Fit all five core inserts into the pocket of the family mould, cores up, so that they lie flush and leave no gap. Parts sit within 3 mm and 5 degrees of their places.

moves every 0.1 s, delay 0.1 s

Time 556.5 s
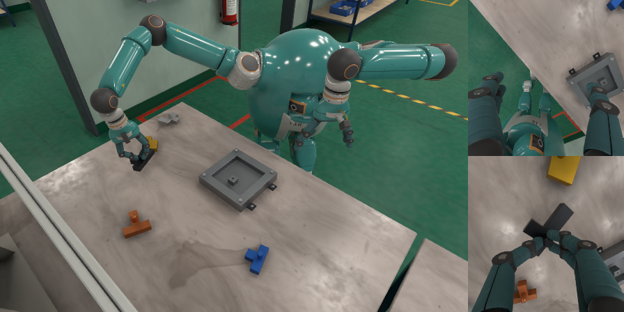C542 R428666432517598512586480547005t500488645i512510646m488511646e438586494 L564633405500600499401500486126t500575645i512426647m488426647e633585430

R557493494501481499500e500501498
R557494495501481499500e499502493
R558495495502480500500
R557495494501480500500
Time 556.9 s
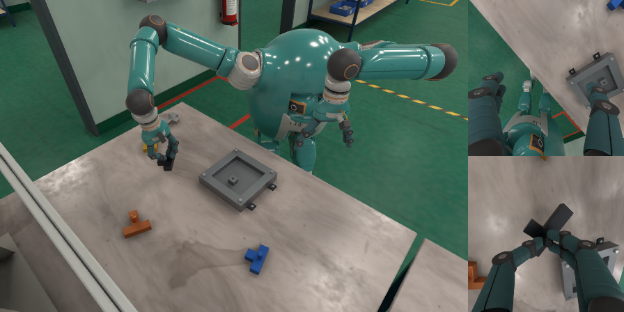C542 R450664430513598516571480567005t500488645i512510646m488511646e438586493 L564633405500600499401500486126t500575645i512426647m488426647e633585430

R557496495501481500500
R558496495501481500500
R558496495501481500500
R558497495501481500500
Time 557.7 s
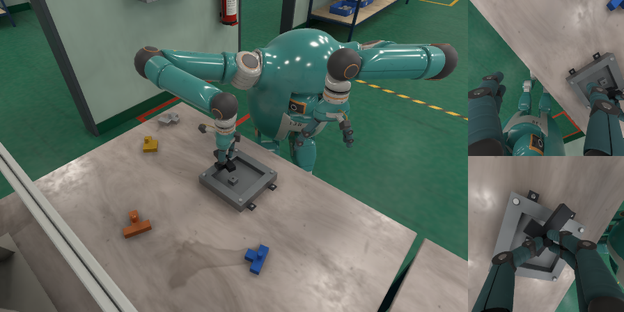C542 R498663426498598522523480595005t500488645i512510646m488511646e438598461 L564633405500600499401500486126t500575645i512426647m488426647e633585430

R548501497500484501500e528517448
R537503498501488501500e526513460
R523505499501492500500
R512506499500496499500
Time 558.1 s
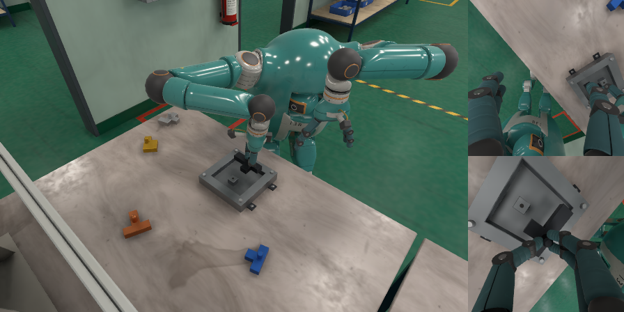C542 R517664425492597521501479598005t500488645i512510646m488511646e451607437 L564633405500600499401500486126t500575645i512426647m488426647e633585430

R504503499
R501500500500500500500
hold
hold
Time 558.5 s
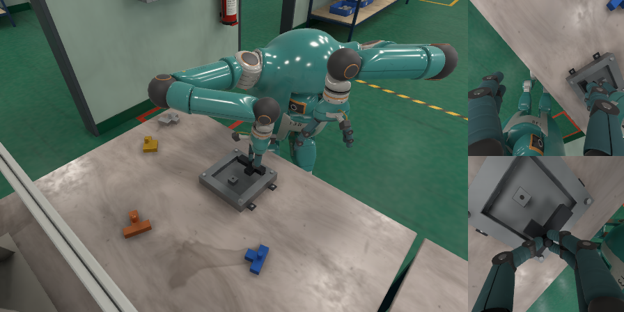C542 R518665424492598520500479598005t500488645i512509646m488511646e452608436 L564633405500600499401500486126t500575645i512426647m488426647e633585430

hold
R500500502
R500501503499501501500
R500502504499501502500
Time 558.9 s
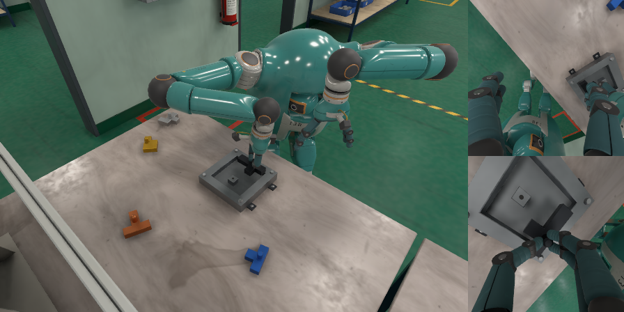C542 R518666425492598520500480598005t500488645i512509646m488511646e452608436 L564633405500600499401500486126t500575645i512426647m488426647e633585430

R500502503499501502500
R500503502500501502500
R500502502
R500502501
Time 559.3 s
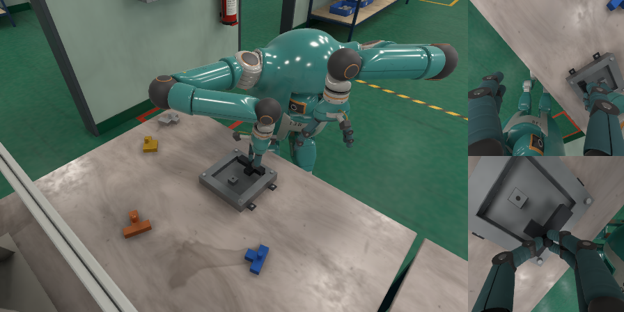C542 R518668426490598520502481598005t500488645i512509646m488511646e452608435 L564633405500600499401500486126t500575645i512426647m488426647e633585430

R500503500
R500505500
R500505500
R501507501
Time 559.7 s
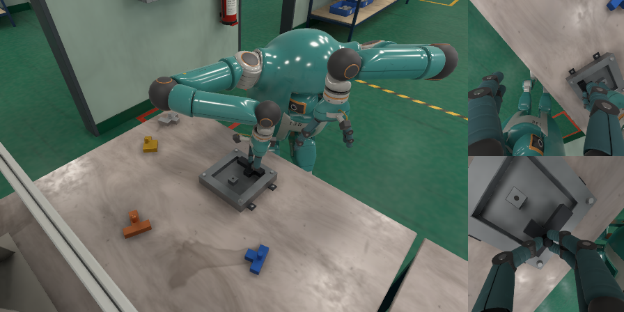C542 R518670426490598520502481598005t500488645i512509646m488511646e452610435 L564633405500600499401500486126t500575645i512426647m488426647e633585430

R501508501
R501507501
R500504500
R500502500
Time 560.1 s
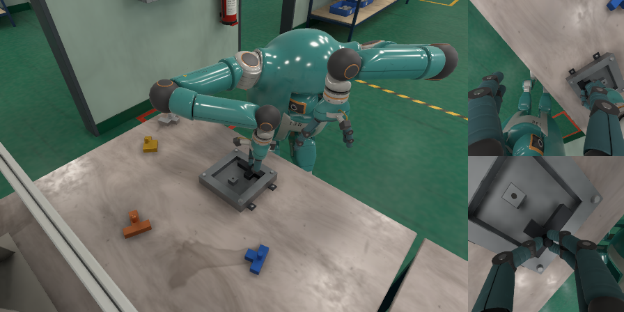C542 R519674426490598520502480598005t500488645i512509646m488511646e452611435 L564633405500600499401500486126t500575645i512426647m488426647e633585430

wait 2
Rt500508496i500494497m500493497
Rt500501500i500499500m500499500
Rt500499500i500502500m500501500
R500497500t500498500i500503500m500503500
R500492500t500497500i500504500m500504500
R497486498499500500500t500492500i500510500m500508500
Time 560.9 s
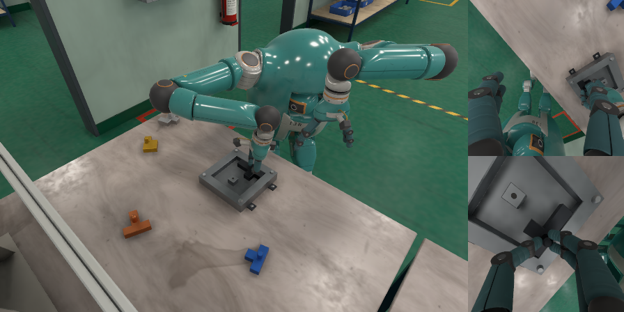C542 R518673426490597520502480598011t500485645i512513647m488514647e452611435 L564633405500600499401500486126t500575645i512426647m488426647e633585430

R484483491498499499500t500489500i500512500m500511500
R469482483498498499500t500492500i500509500m500508500
R456487477498497499500
R449492473497496498500
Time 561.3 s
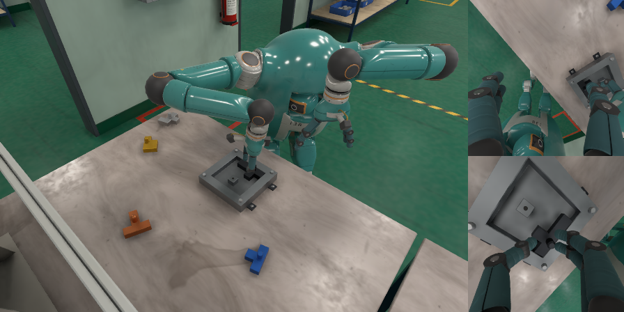C542 R512667423490598517501483598030t500476645i512523647m488523647e448607441 L564633405500600499401499486126t500575645i512426647m488426647e633585430

R446496471497496498500
R445498470497496499500
R446499470497496499500
R445500470496496498500
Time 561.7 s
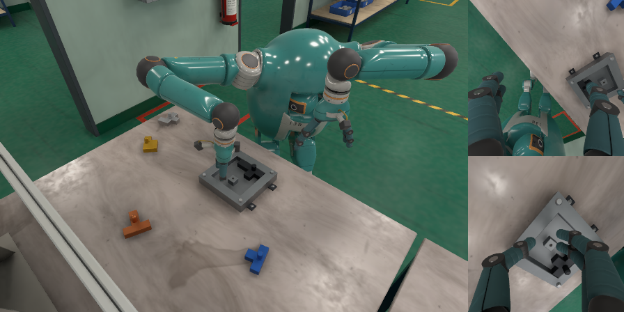C542 R489664410492599513495486599032t500475645i512524647m488524647e440602455 L564633405500600499401499486126t500575645i512426647m488426647e633585430

R445501471496495498500
R445501471497495498500
R446502470497496498500
R446503470497496499500
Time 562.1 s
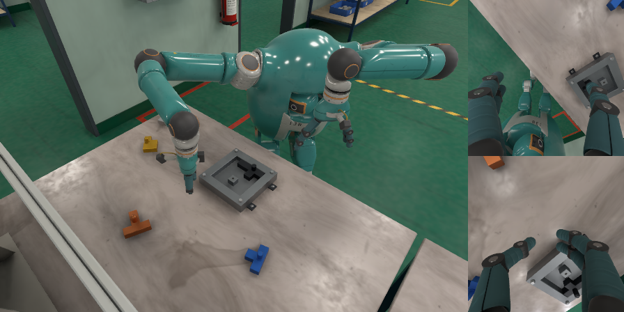C542 R463665396496600508487491599032t500475645i512524647m488524647e438601461 L564633405500600499401499486126t500575645i512426647m488426647e633585430

R446504471496496499500
R448505472496496498500e504507487
R454506475497496498500
R464506479498496499500
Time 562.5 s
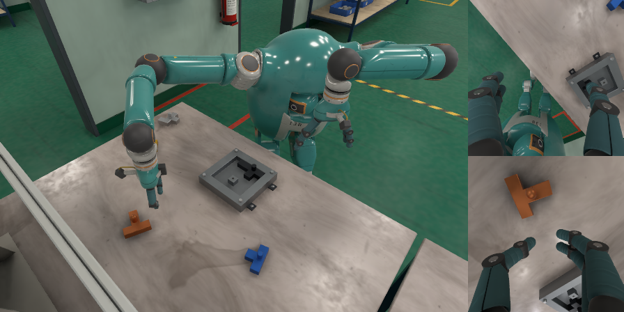C542 R440666383499600503482497598032t500475645i512524647m488524647e440604455 L564633405500600499401500486126t500575645i512426647m488426647e633585430

R476507486
R488507491499499500500
R495505496
hold
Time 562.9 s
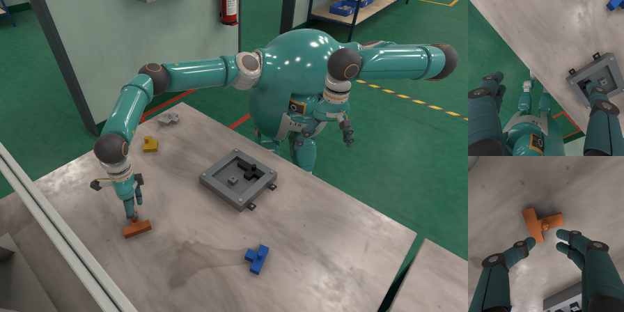C542 R431669378500600502479498598032t500475645i512524647m488524647e441607451 L564633405500600499401499486126t500575645i512426647m488426647e633585430

hold
hold
hold
hold
R498504499t500503500i500495500m500496500
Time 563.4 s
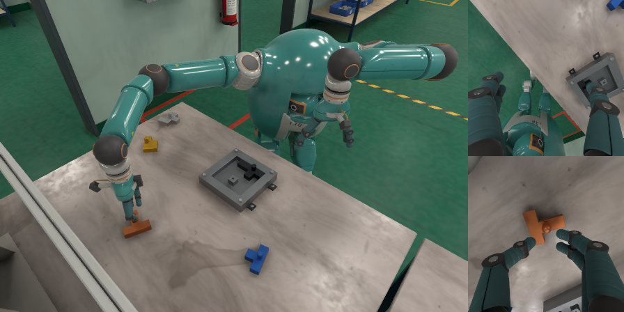C542 R431670378500600502479498598032t500475645i512524647m488524647e441607451 L564633405500600499401499486126t500575645i512426647m488426647e633585430

R495509498t500504500m500495500
R495515498t500504500i500495500m500495500
R495517498500499501500t500504500i500495500m500495500
R497514498t500504500i500495500m500495500
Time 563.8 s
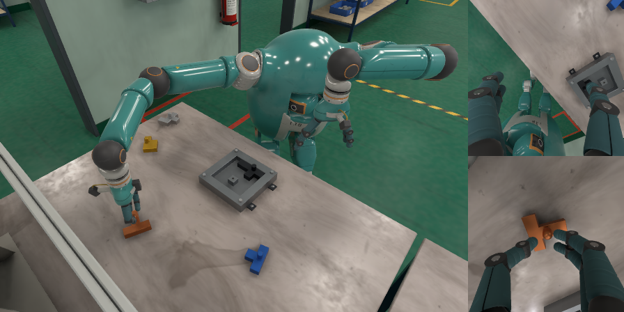C542 R429675377500600502479498598022t500479645i512518647m488519647e442610450 L564633405500600499401500486126t500575645i512426647m488426647e633585430

R499510500t500504501i500494500m500495500
Rt500504501i500494500m500495500
R500501500t500505500i500499500m500495500
Rt500506500m500499500
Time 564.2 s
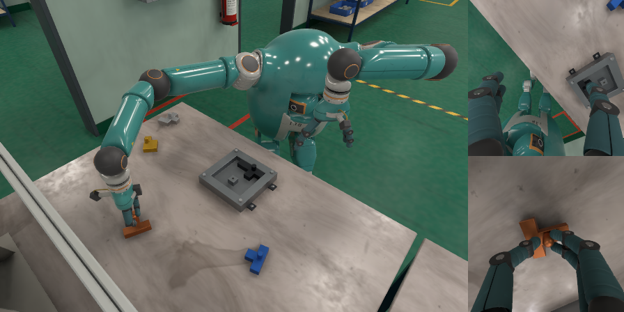C542 R428678377499600502479498598013t500484646i512514647m488514647e442610449 L564633405500600499401500486126t500575645i512426647m488426647e633585430

R500500499t500506500
Rt500501499i500498499m500498499
Rt500507497i500491497m500491497
Rt500514492i500485494m500484494
Rt500520490i500482493m500481492
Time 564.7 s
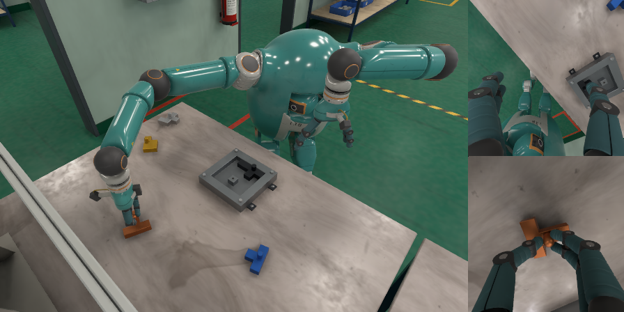C542 R428678377499600502478498598007t500488645i512512646m488512647e442611449 L564633405500600499401500486126t500575645i512426647m488426647e633585430

Rt500514493i500488495m500487494
Rt500513494i500489496m500488495
hold
R500499500
R500496500
R501491501
R506484503t500514493i500489495m500487495
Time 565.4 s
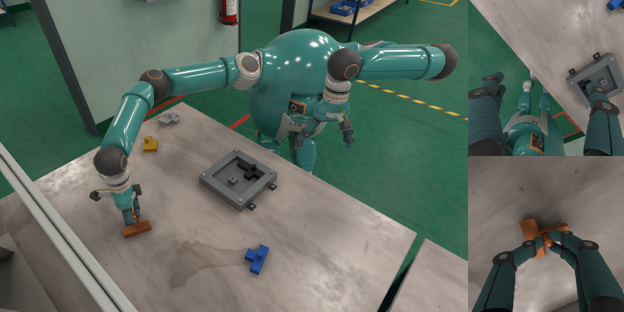C542 R428677377499600502478498598007t500488645i512512646m488512646e441610450 L564633405500600499401500486126t500575645i512426647m488426647e633585430

R513479506499498500500t500517491i500487494m500486494
R524477511500496499500t500519490i500486494m500485493
R534480517500495499500t500520490i500486494m500484493
R543485520500494500500
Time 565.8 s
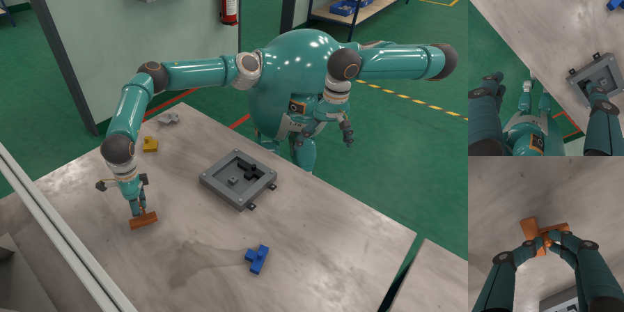C542 R438669382499600501474499596006t500488645i512511646m488511646e439605456 L564633405500600499401500486126t500575645i512426647m488426647e633585430

R547488523500494500500
R549490523500493499500
R549492524500493499500
R550493524501493499500
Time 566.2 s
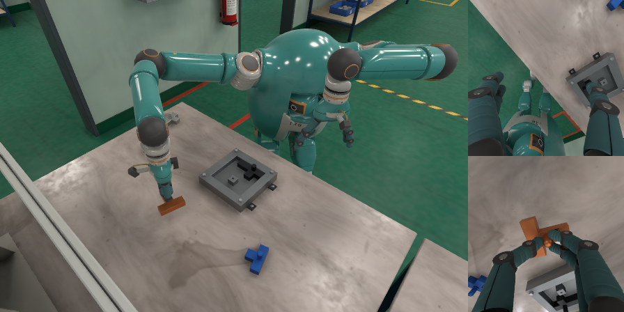C542 R459665392499600501464499593006t500488645i512511646m488511646e438599463 L564633405500600499401500486126t500575645i512426647m488426647e633585430

R550494524501493499500
R550495523500493499500
R549496523500493499500
R550497524501493499500
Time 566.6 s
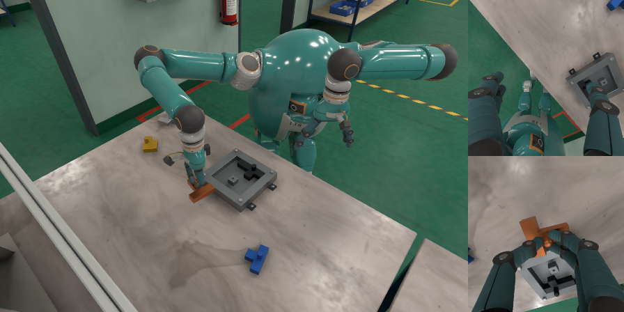C542 R477663401499600501456499590006t500488645i512511646m488511646e438598464 L564633405500600499401500486126t500575645i512426647m488426647e633585430

R550497524501493499500
R550498524500493499500e507503482
R548499523500493499500
R541501520501494499500
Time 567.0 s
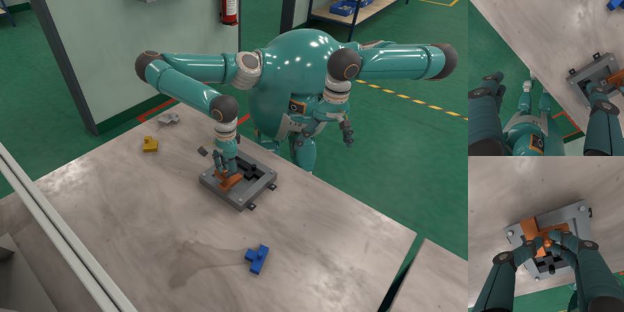C542 R498663411499600501447499584006t500488645i512511646m488511646e439600458 L564632405500600499401500486126t500575645i512426647m488426647e633585430

R532504516501495499500
R520505509
R509505504500499500500
R503503502
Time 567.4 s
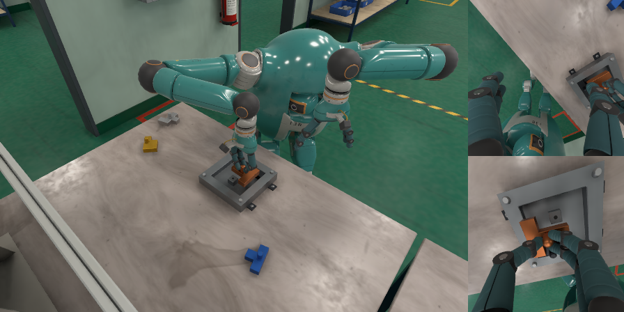C542 R510665417499600502442498581006t500488645i512511646m488511646e443604449 L564633405500600499401500486126t500575645i512426647m488426647e633585430

hold
hold
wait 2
R501500500498500499500
R502503500497500499500
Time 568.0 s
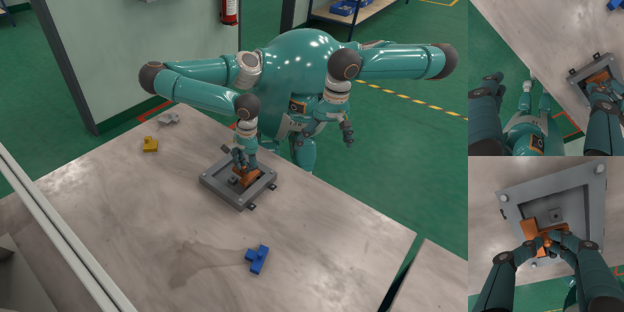C542 R510666417500600501442499581006t500488645i512511646m488511646e443604449 L564633405500600499401500486126t500575645i512426647m488426647e633585430

R501504500497500500500
R501504500
R501503500
R500503500
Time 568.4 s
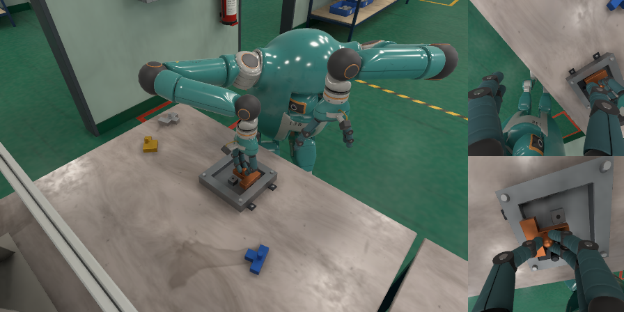C542 R511668417499600498442501581006t500488645i512511646m488511646e443604449 L564633405500600499401500486126t500575645i512426647m488426647e633585430

R500504500
R500506500
R501508500
R500508500
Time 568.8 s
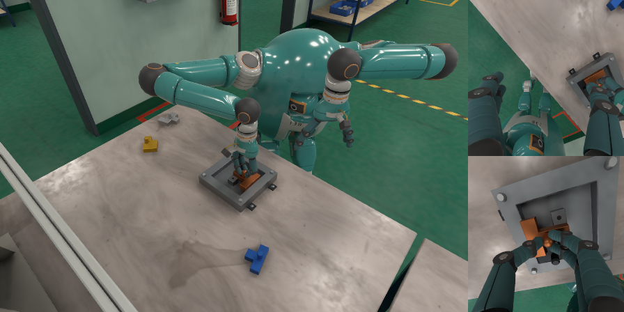C542 R511672417500600498442501581006t500488645i512512646m488511646e443606448 L564633405500600499401500486126t500575645i512426647m488426647e633585430

R500507500499500500500
R500505500
hold
R501500500
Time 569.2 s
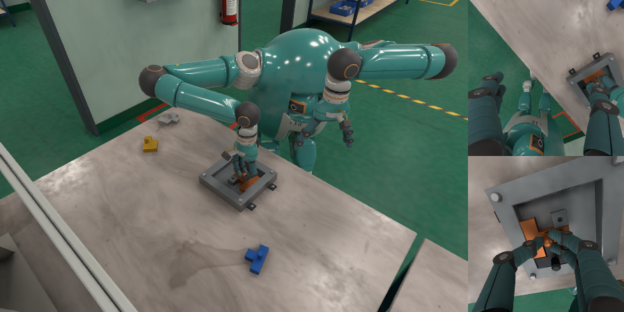C542 R511674417499600498442502581006t500488645i512512646m488511646e443607448 L564633405500600499401500486126t500575645i512426647m488426647e633585431

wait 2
R501501500t500510495i500493497m500492497
R501500500t500500499i500499500m500499500
Rt500498500i500501500m500501500
R501498500t500498500i500502500m500502500
R501493500t500497500i500503500m500503500
R501487497500498500500t500492500i500507499m500508499
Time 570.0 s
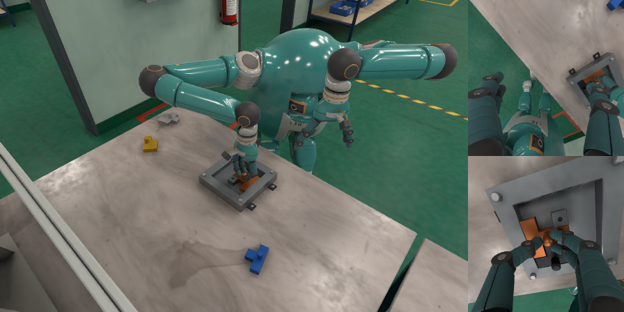C542 R511674417500600498442502581011t500486645i512515647m488514647e443607448 L564633405500600499401500486126t500575645i512426647m488426647e633585430

R501481487501491501500t500490500i500511499m500512499
R502479476503482502500t500492500i500508500m500508500e510498485 Le499500500
R505483463503474502500i500504500
R506491456503469503500
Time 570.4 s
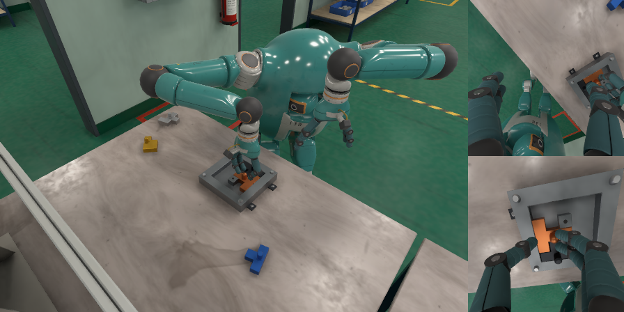C542 R512665410498600500428499569031t500476645i512524646m488524646e447606442 L564633405500600499401500486126t500575645i512426647m488426647e633585430

R506496452503466504500
R505499452502465504500
R505501453501465504500
R505502454500466504500
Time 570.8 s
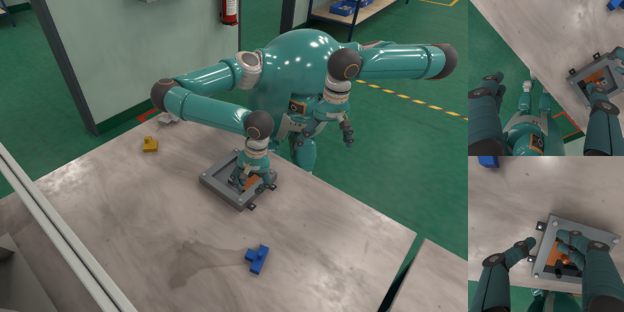C542 R514664389493600502404493526032t500475645i512524646m488524646e458611429 L564633405500600499401500486126t500575645i512426647m488426647e633585431

R506503453500466505500
R506503453499465505500e528502480
R505505453498465505500
R505506454498466504500
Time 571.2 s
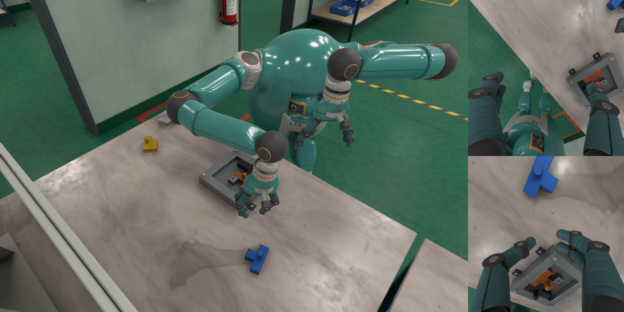C542 R516665369486599497404486475032t500475645i512524646m488524646e470613420 L564633405500600499401500486126t500575645i512426647m488426647e633585430

R504507459498470503500
R503508466498475503500
R502508478497483502500
R501507488498490501500
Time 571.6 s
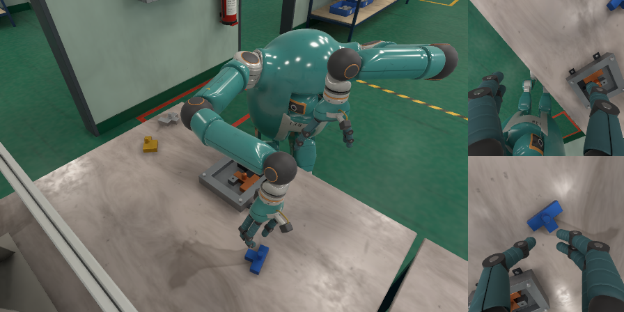C542 R518667354485598490420482443032t500475645i512524646m488524646e477615416 L564633405500600499401500486126t500575645i512426647m488426647e633585430

R500505495
hold
hold
hold
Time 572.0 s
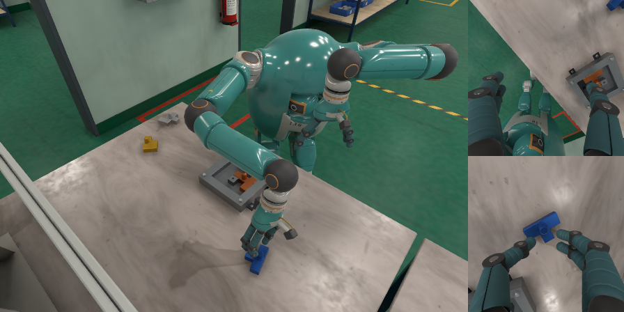C542 R518669350485598487426480436032t500475645i512524646m488524646e479616415 L564633405500600499401500486126t500575645i512426647m488426647e633585430

hold
R502504498t500504500i500496500m500495500
R504509497
R505515496t500504500i500496500m500495500
R505516496t500504500i500496500m500495500
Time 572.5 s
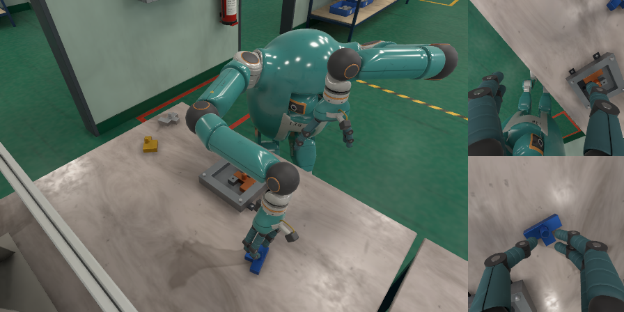C542 R520673349485598487426480436024t500479645i512521646m488520646e480618414 L564633405500600499401500486126t500575645i512426647m488426647e633585430

R503514498t500504500i500496500m500495500
R502509499t500504500i500496500m500495500
R501504500t500504500i500496500m500495500
Rt500504500i500496500m500499500
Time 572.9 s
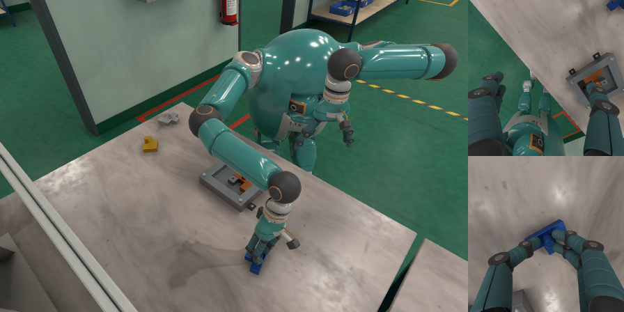C542 R520677348485598487426480436015t500484645i512516646m488515647e481620414 L564633405500600499401500486126t500575645i512426647m488426647e633585430

R500500500t500504500i500496500m500500499
Rt500504500i500496500m500500499
Rt500504500i500496500
Rt500504500i500496500
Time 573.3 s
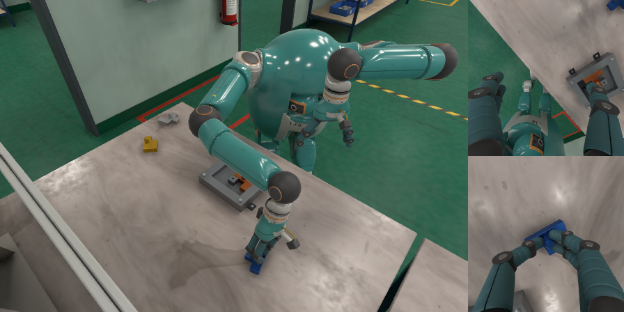C542 R521677348485598487426480436009t500488645i512512646m488516646e481620414 L564633405500600499401500486126t500575645i512426647m488426647e633585430

Rt500499500i500501500
Rt500505497i500496498m500495498
Rt500512494i500491496m500489496
Rt500518491i500486494m500485494
Ri500488495
Ri500492497m500485494
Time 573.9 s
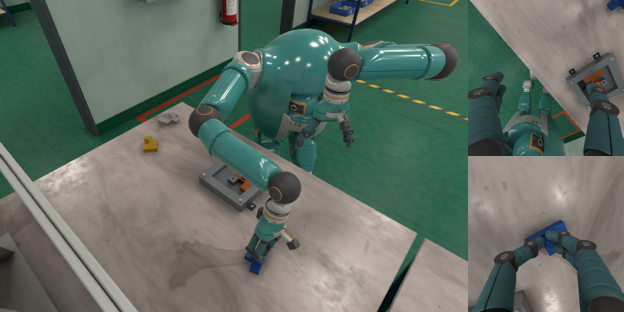C542 R521677348485598487426480436001t500492644i512504644m488515646e481620414 L564633405500600499401500486126t500575645i512426647m488426647e633585430

Rt500516492i500496499m500484494
Rm500483494
R500498500i500497499
hold
Rt500516492m500482493
hold
Rt500515493i500497499
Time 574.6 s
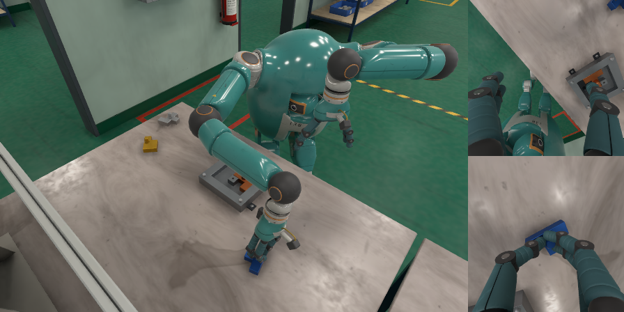C542 R521677348485598487426480436000t500493644i512504644m488516647e481620414 L564633405500600499401500486126t500575645i512426647m488426647e633585430

Rt500509496i500500501m500487495
Rt500504498i500499500m500494498
Rt500500499i500500499m500501500
Rt500498500i500502500m500502500
Rt500498500i500504500m500503500
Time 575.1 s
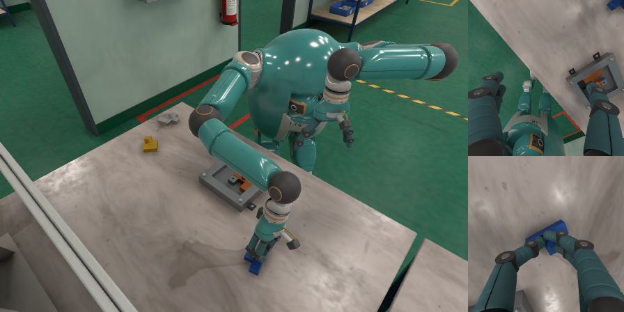C542 R521677348485598487426480436003t500491645i512505644m488517647e481620414 L564633405500600499401500486126t500575645i512426647m488426647e633585430

Rt500496500i500505500m500503500
Rt500491500i500513501m500506499
Rt500491501i500515502
Ri500515502m500502500
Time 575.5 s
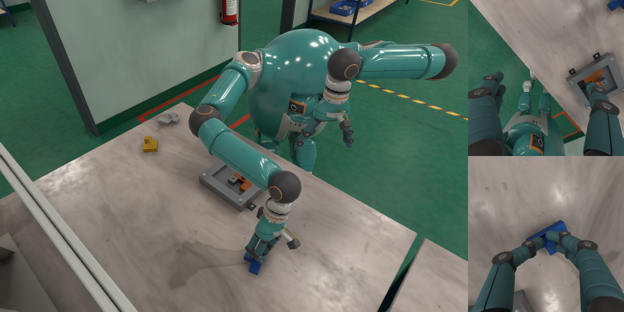C542 R521677348485598487426480436012t500486645i512510644m488521647e481619414 L564633405500600499401499486126t500575645i512426647m488426647e633585430

Rt500497500i500506501m500498500
Rt500498500i500500501m500496500
hold
Ri500498500
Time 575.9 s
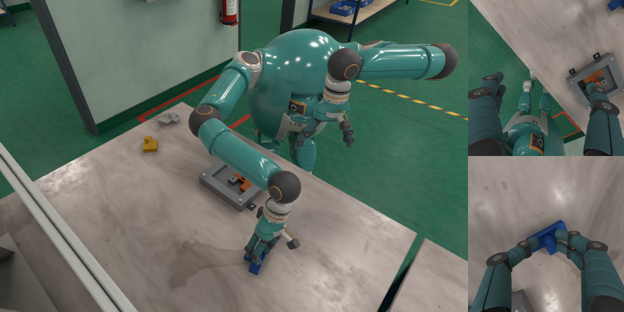C542 R520677348485598487426480436025t500480645i512521647m488521646e481619414 L564633405500600499401500486126t500575645i512426647m488426647e633585430

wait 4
R501501500
hold
hold
R499501501t500502500i500498500
R498500502t500504500i500495500
hold
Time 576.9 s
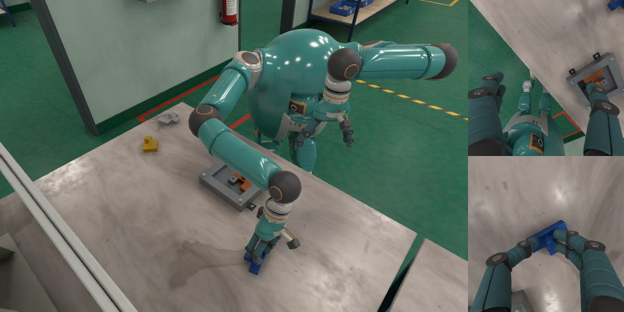C542 R520677349485598487426480436021t500481645i512518647m488520647e481620414 L564633405500600499401499486126t500575645i512426647m488426647e633585430

Rt500504500i500495500
Rt500504500i500495500
Rt500504500i500500499
Rt500504500i500501499
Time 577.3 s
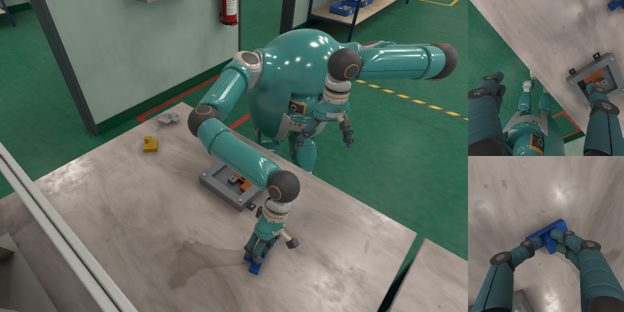C542 R520677349485598487426480436015t500486645i512515647m488520647e481620414 L564633405500600499401500486126t500575645i512426647m488426647e633585430

Rt500504500i500501500
Rt500504500
Rt500504500
Rt500504500
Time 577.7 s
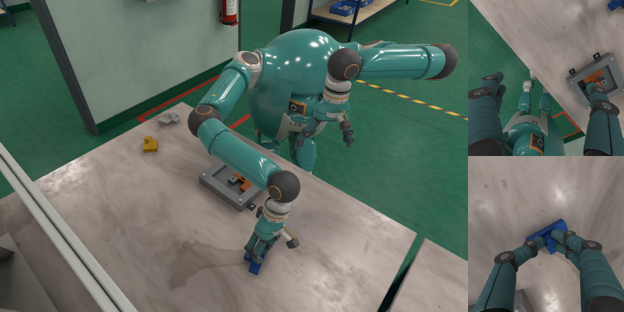C542 R520677349485598487426480436010t500491645i512516647m488520647e481620414 L564633405500600499401499486126t500575645i512426647m488426647e633585430

Rt500501499i500497499m500498499
Rt500505497i500494498m500495499
Rt500507496i500492497m500493498
Ri500494498
R499496500t500509496i500493497m500494498
R499491501500501500500t500510495i500492497m500493498
R499483505499505500500t500512494i500491497m500492497
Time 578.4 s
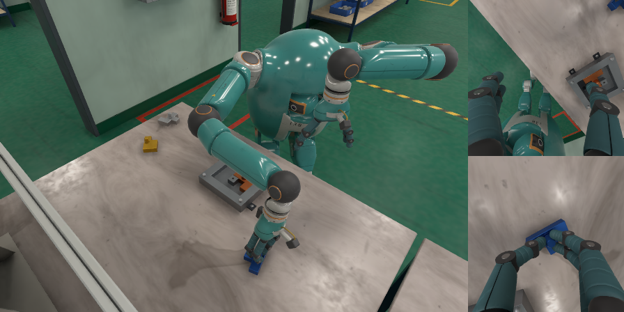C542 R520677349485598487426480436005t500493644i512513646m488517646e481619414 L564633405500600499401500486126t500575645i512426647m488426647e633585430

R498477510499509500500t500513493i500490496m500490496
R495476518500516500500t500514493i500490496m500488495
R493479524501523501500t500515493i500489496m500487495
R491483529501529501500m500486495
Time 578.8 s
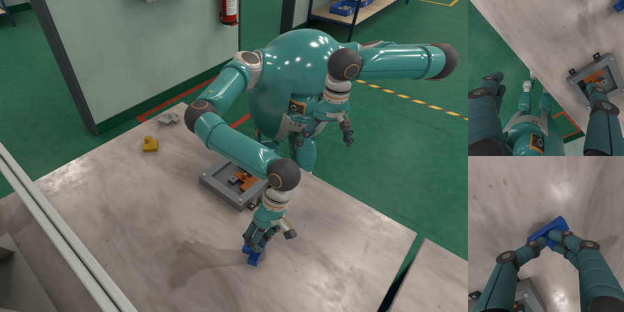C542 R518668355483598489415480451003t500494644i512512645m488517646e477615416 L564633405500600499401499486126t500575645i512426647m488426647e633585431

R490486532501531500500
R489489533501532500500t500515492m500484494
R490491533501532500500e483489511
R490492533501532500500e482485513
